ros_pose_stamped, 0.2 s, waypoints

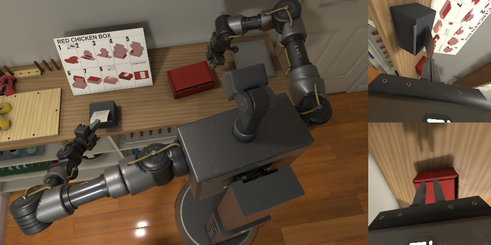R 584 -147 119, 18 5 -98, -98 3 -18, 19. L 445 460 140, 75 -57 -34, 37 -7 93, 0. Base. Camera -205 249 1226, 43 -13 -90, -33 -94 -3
right_pose: {position: {x: 0.5836, y: -0.1468, z: 0.1187}, orientation: {x: -0.696, y: 0.712, z: -0.046, w: 0.081}}
right_gripper: {position: 0.0193}
left_pose: {position: {x: 0.4446, y: 0.4601, z: 0.1403}, orientation: {x: 0.702, y: 0.421, z: 0.211, w: 0.534}}
left_gripper: {position: 0.0002}
base: {forward: 0.0000, left: 0.0000, turn_left: 0.000}

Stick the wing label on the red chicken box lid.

right_pose: {position: {x: 0.6070, y: -0.1730, z: 0.1407}, orientation: {x: -0.690, y: 0.718, z: -0.036, w: 0.089}}
right_gripper: {position: 0.0009}
left_pose: {position: {x: 0.4365, y: 0.4288, z: 0.1702}, orientation: {x: 0.703, y: 0.420, z: 0.211, w: 0.534}}
left_gripper: {position: 0.0003}
base: {forward: 0.0003, left: 0.0000, turn_left: 0.000}
